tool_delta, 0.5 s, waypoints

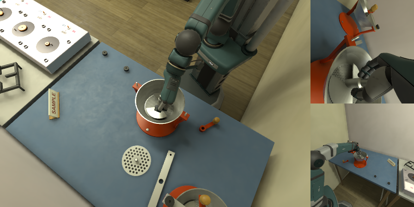R 40 592 286, -31 95 6, -18 0 -98, 30, tips 16 24 124, 21 69 125, 4 70 125. Camera 741, 3 90 43, 100 -3 0

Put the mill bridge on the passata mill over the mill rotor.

R474511420500499497512t500494500i500506500m500506500
